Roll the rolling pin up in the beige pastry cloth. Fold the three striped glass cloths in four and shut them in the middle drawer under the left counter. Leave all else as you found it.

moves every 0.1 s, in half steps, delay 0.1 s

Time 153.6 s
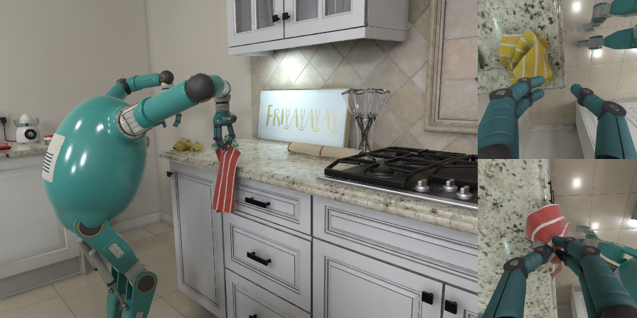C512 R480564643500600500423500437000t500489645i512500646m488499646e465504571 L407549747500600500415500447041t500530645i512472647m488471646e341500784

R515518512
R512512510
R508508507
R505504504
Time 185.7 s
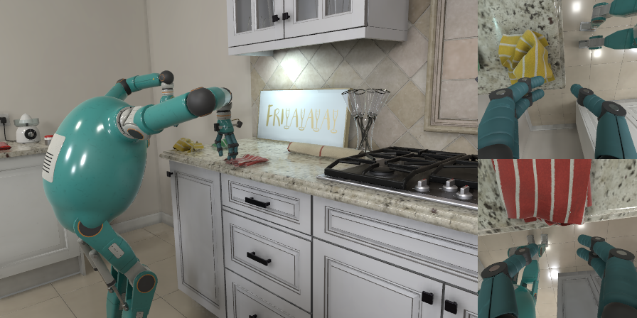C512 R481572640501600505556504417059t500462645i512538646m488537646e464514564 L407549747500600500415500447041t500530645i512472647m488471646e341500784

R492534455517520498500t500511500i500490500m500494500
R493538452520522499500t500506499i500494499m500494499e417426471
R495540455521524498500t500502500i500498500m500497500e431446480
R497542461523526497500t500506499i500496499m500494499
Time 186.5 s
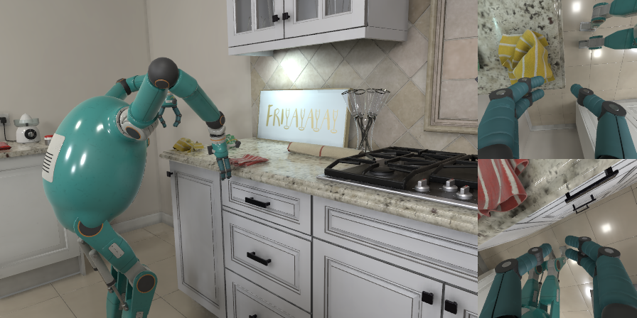C512 R479589623511594532525528407018t500484643i512519645m488519645e438491555 L407549747500600500415500447041t500530645i512472647m488471646e341500784

R503550476521526498500
R506554477521526498500t500498501
R507556478523526497500
R509558479523526497500
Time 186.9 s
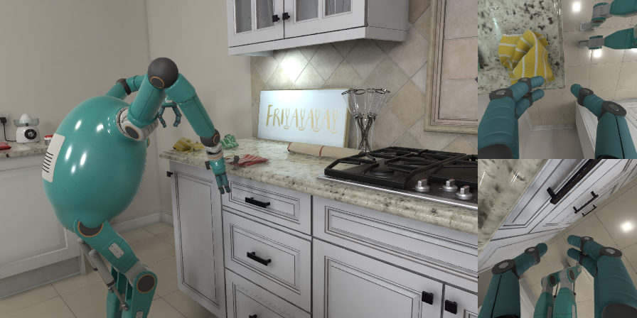C512 R480599618519589542509541409030t500476645i512523646m488523646e439492555 L407549747500600500415500447041t500530645i512472647m488471646e341500784

R510560477521528498500
R513560477521526498500
R511564478522526499500
R511566478522526499500
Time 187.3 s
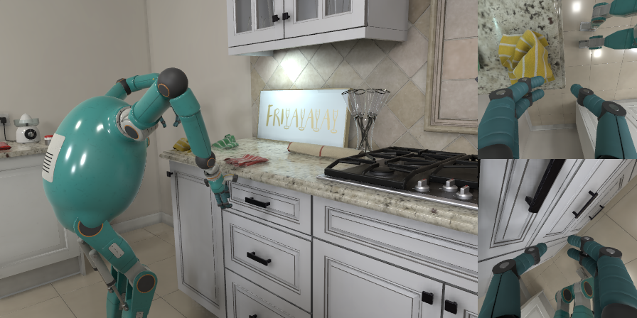C512 R483613613532579553491558419031t500475646i512524646m488523646e447501554 L407549747500600500415500447041t500530645i512472647m488471646e341500784

R510568477521528498500
R509568479521528498500
R508570485521528498500
R507574487521528498500
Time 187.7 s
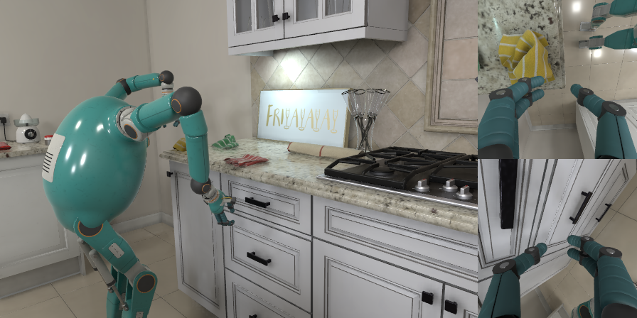C512 R486628608543569558477570433031t500475646i512524646m488523647e456516555 L407549747500600500415500447041t500530645i512472647m488471646e341500784

R508576489520526499500
R511578494517524498500
R517580502515522499500
R523580510515520499500
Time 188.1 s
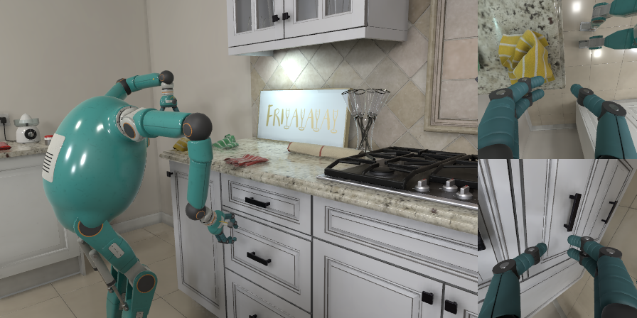C512 R488642606554560559468579448031t500475646i512524646m488523647e463538558 L407549747500600500415500447041t500530645i512472647m488471646e341500784

R525576514512518498500
R526570516511516499500
R524558515507512501500
R519546515504510500500
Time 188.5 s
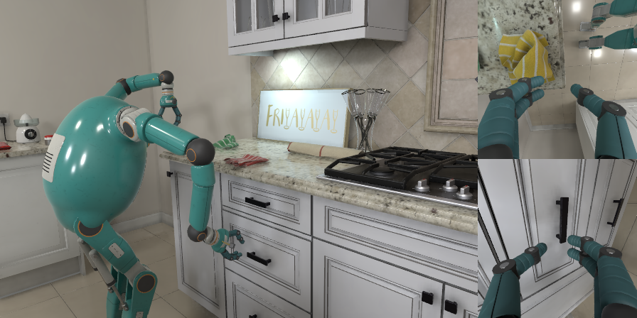C512 R494661608563552557463585463031t500475646i512524646m488523647e463558563 L407549747500600500415500447041t500530645i512472647m488471646e341500784

R512534510504508500500
R507524505
R505512502500502500500
R503504501500502500500
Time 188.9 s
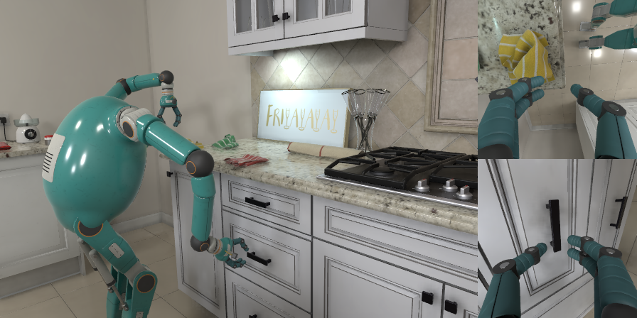C512 R498668611566550556462587468031t500475646i512524646m488523646e462567567 L407549747500600500415500447041t500530645i512472647m488471646e341500784

hold
hold
R505502504t500497500i500503500m500504500
R508504507
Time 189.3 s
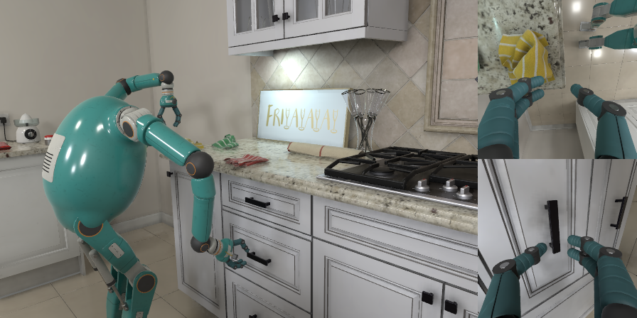C512 R498669611567550555461587468031t500475646i512524646m488523647e462567567 L407549747500600500415500447041t500530645i512472647m488471646e341500784

R515508510m500503500e507508514
R518512513
R520512517
R521510514
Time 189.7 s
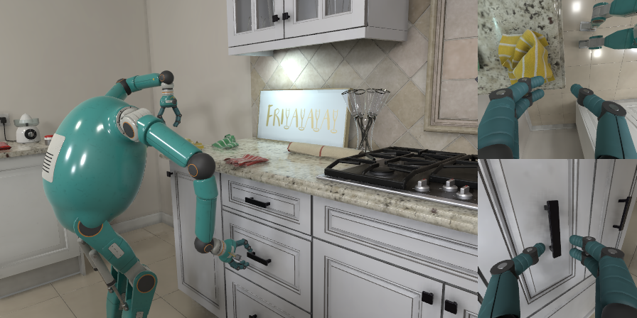C512 R502671614567550555461587468037t500472646i512526646m488527647e463569569 L407549747500600500415500447041t500530645i512472647m488471646e341500784

R521512514
R520512517
R522512516
R521510514
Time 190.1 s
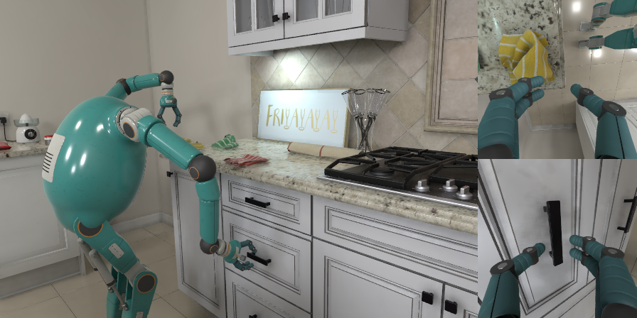C512 R506673617567550555461587469037t500472646i512527646m488527647e463572572 L407549747500600500415500447041t500530645i512472647m488471646e341500784

R515510510
R510506506
R505504504
hold
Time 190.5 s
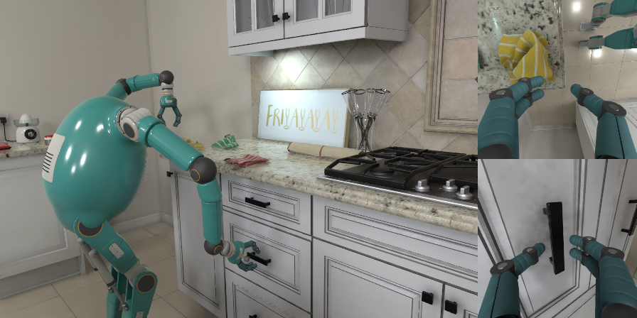C512 R509675619567550555461587469037t500472646i512527646m488527647e463574574 L407549747500600500415500447041t500530645i512472647m488471646e341500784

R500500500
hold
Rt500505500i500496500m500496500
Rm500495500
Rt500505500i500495500m500495500
Rt500505500i500495500m500495500
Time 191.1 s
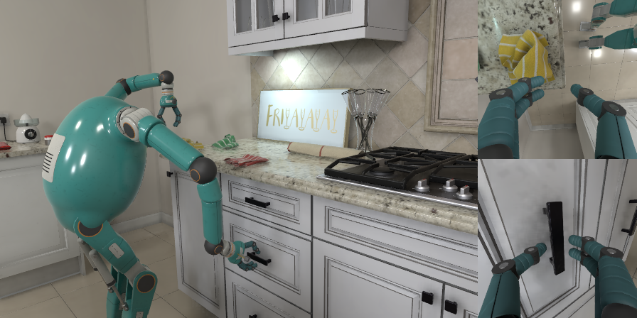C512 R509675619567550555461587469032t500475646i512524646m488524647e463574575 L407549747500600500415500447041t500530645i512472647m488471646e341500784

Rt500505500i500496500m500495500
Rt500505500i500495500m500495500
Rt500505500i500496500m500495500
Rt500503500i500496500m500495500
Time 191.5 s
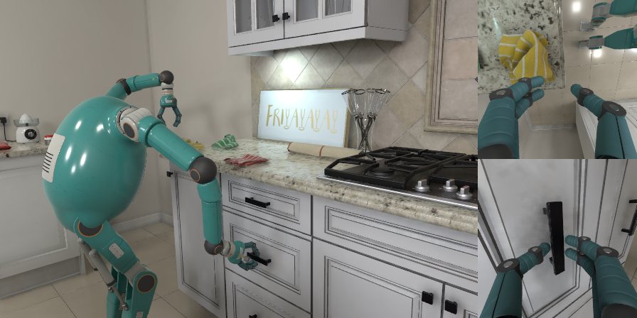C512 R509675619567550555461587469021t500481646i512519646m488519647e463574575 L407549747500600500415500447041t500530645i512472647m488471646e341500784

Rt500500499i500499500m500500499
Rt500511495i500493497m500492497
Rt500521490i500486494m500485494
Rt500528486i500480492m500479492
Rt500525488i500484494m500483493
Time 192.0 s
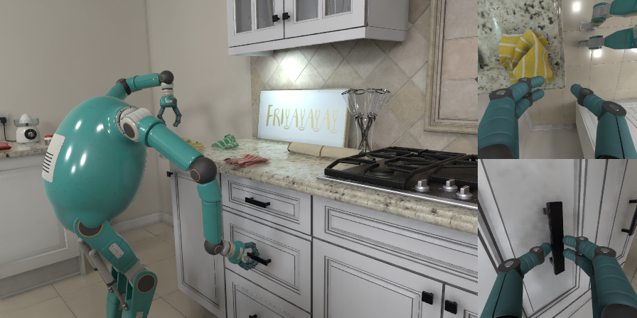C512 R509675619567550555461587469015t500483645i512515645m488515646e463574575 L407549747500600500415500447041t500530645i512472647m488471646e341500784

Rt500520490i500487495m500486494
Rt500519491i500486494m500485494
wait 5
R496506497
R492506493
R480504483i500485494m500484493
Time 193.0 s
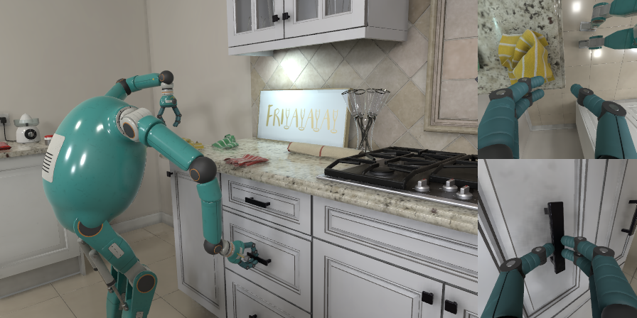C512 R509674619567549555462587469009t500487644i512514645m488514646e463573574 L407549747500600500415500447041t500530645i512472647m488471646e341500784

R468504474t500520490i500484493m500484492
R460504467
R459504465t500521489i500483492m500482491
R459504465
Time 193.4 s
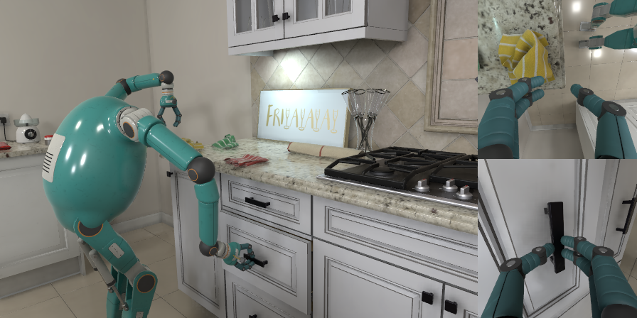C512 R504674615567549555462587469009t500487644i512513646m488514646e462573572 L407549747500600500415500447041t500530645i512472647m488471646e341500784

R460504467e492500489
R459504465
R459504465
R459502465
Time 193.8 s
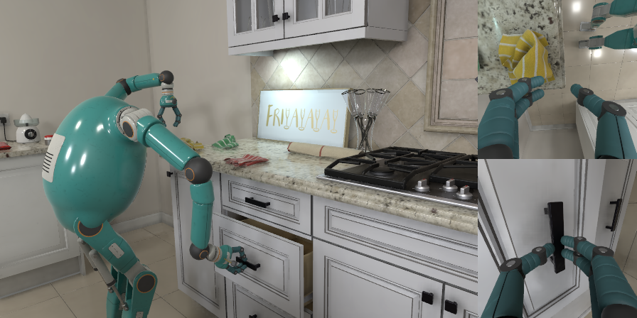C512 R496675608567549555462587468009t500487643i512513646m488514646e460573568 L407549747500600500415500447041t500530645i512472647m488471646e341500784

R459502465
R459502465
R460502467
R463502468
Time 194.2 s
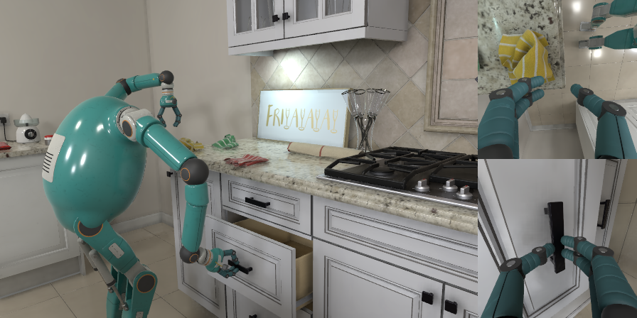C512 R488675601567550555462587468009t500488643i512514646m488514646e457573565 L407549747500600500415500447041t500530645i512472647m488471646e341500784

R464502471
R473502478t500520491
R481502485
R489502492
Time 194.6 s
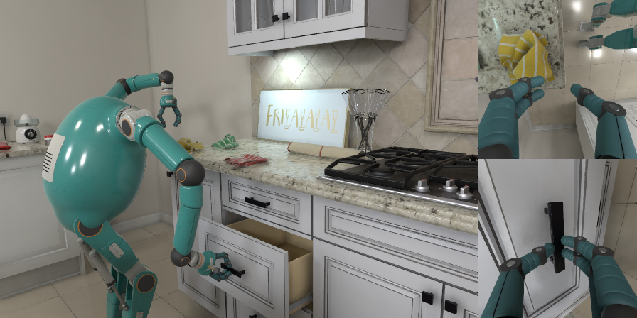C512 R482675596567550555462587468009t500488643i512514646m488514646e454573562 L407549747500600500415500447041t500530645i512472647m488471646e341500784

hold
hold
R491502491
R481502485
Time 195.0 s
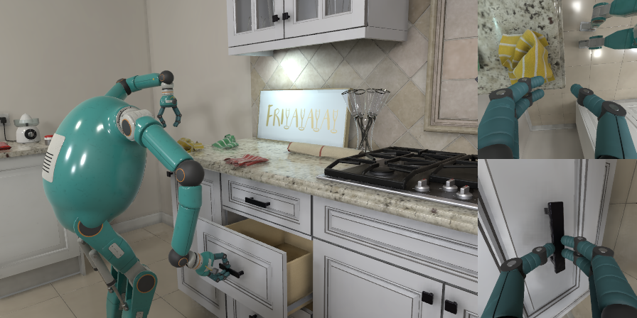C512 R481675595567550555462587468009t500488644i512514646m488514646e454573562 L407549747500600500415500447041t500530645i512472647m488471646e341500784

R468502474e493504495
R461502469
R459500465501502502500t500519491i500482491m500481490
R459500465
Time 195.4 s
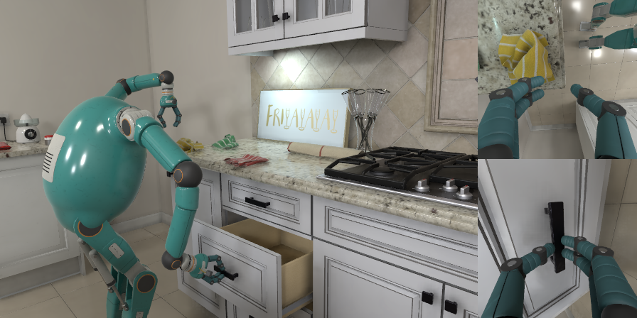C512 R475675590567550555462587468009t500488644i512514646m488514646e452574561 L407549747500600500415500447041t500530645i512472647m488471646e341500784

R459500465
R459500465
R459500465
R459498465
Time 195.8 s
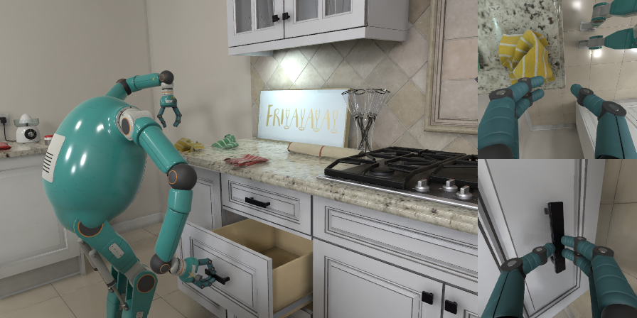C512 R467675583567550555462587469009t500488644i512514646m488514646e448575558 L407549747500600500415500447041t500530645i512472647m488471646e341500784

R467498472
R475498479
R487498489t500518491i500481490m500479489
hold
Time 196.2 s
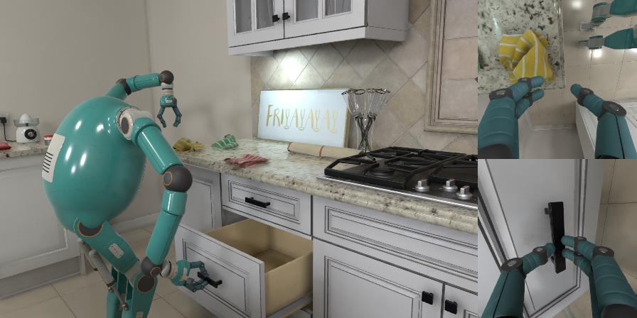C512 R461675578567550555462587468009t500488643i512514646m488514646e444576555 L407549747500600500415500447041t500530645i512472647m488471646e341500784

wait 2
R496498497
R493500495
R488498490t500521488i500483491m500482491
R484498486
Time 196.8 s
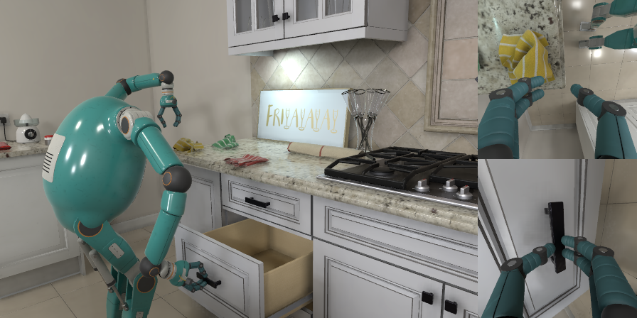C512 R460675578567550555462587468009t500488643i512514646m488514646e444577555 L407549747500600500415500447041t500530645i512472647m488471646e341500784

R481498485
R480500483
R480500483t500518491i500481492m500480491
R481500485e494506501
